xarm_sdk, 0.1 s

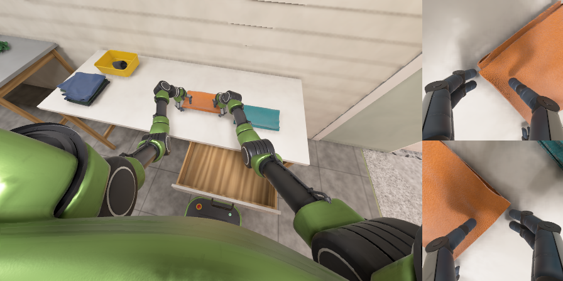R 738 115 835, 15 16 -98, -67 -71 -22, 56, tips 0 -37 145, 12 36 146, -12 36 146. L 728 342 835, 17 -14 -98, 77 -60 22, 55, tips 0 37 146, 12 -35 146, -12 -35 146. Base. Camera 99 17 1583, 47 11 -88, 22 -97 0
right.set_servo_cartesian([737.9, 115.3, 834.6, -167.4, -0.1, -43.2])
right.set_gripper_position(380)
right.move_thumb(0.0, -37.1, 145.5)
right.move_index(11.5, 36.2, 146.2)
right.move_middle(-11.5, 36.5, 146.2)
left.set_servo_cartesian([728.5, 341.6, 834.6, 167.5, 0.1, 51.8])
left.set_gripper_position(371)
left.move_thumb(0.0, 36.7, 145.5)
left.move_index(11.5, -35.4, 146.3)
left.move_middle(-11.5, -35.4, 146.2)
base.move(0.0, 0.0, 0.0)

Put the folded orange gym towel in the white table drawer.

right.set_servo_cartesian([739.7, 115.3, 824.8, -167.4, -0.2, -43.3])
right.set_gripper_position(382)
right.move_thumb(0.0, -37.4, 145.5)
right.move_index(11.5, 35.9, 146.2)
right.move_middle(-11.5, 36.2, 146.2)
left.set_servo_cartesian([730.1, 341.9, 824.9, 167.5, -0.1, 52.0])
left.move_thumb(0.0, 37.0, 145.5)
left.move_index(11.5, -35.4, 146.2)
left.move_middle(-11.5, -35.6, 146.2)
base.move(0.2, -0.1, 0.0)
